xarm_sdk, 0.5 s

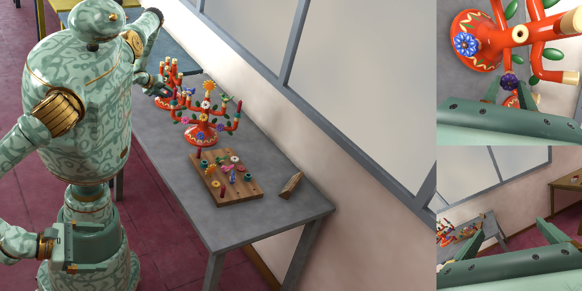R 289 -475 1143, 84 50 -21, 48 -87 -12, 110. L 89 658 913, 61 54 -58, 66 6 75, 36. Base. Camera 643 -1185 2112, -11 79 -61, 96 25 15
right.set_servo_cartesian([288.5, -475.1, 1142.9, -150.4, -76.2, 0.3])
right.set_gripper_position(850)
left.set_servo_cartesian([89.1, 657.9, 912.8, 127.8, -18.6, 117.6])
left.set_gripper_position(277)
base.move(0.0, 0.0, 0.0)

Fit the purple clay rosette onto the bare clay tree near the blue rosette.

right.set_servo_cartesian([288.7, -474.9, 1142.9, -150.5, -76.2, 0.3])
left.set_servo_cartesian([96.1, 663.1, 906.4, 127.8, -18.6, 117.6])
left.set_gripper_position(247)
base.move(0.0, -0.1, 0.0)
